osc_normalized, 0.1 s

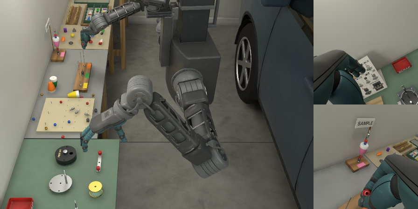R 470 -555 223, 22 10 -97, 40 -92 -1, 0, tips 15 41 125, 16 55 126, 7 44 70, -10 41 62. L 382 529 552, 0 0 -100, -100 0 0, 96, tips 15 12 123, 21 -106 124, 4 -106 125, -13 -107 122. Base. Camera 375 1339 1389, -14 -75 -65, -99 15 4

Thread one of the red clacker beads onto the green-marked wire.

[0.026, 0.018, -0.008, 0.000, 0.000, 0.000, 1.00, 0.000, 0.000, 0.000, 0.000, 0.000, 0.000, 0.000, 0.000, 0.000, 0.000, 0.000, 0.000, 0.000, 0.000, 0.000, 0.000, 0.000, 0.000, -1.00, 0.000, 0.000, 0.000, 0.000, 0.000, 0.000, 0.000, 0.000, 0.000, 0.000, 0.000, 0.000, 0.000, 0.000, 0.000]
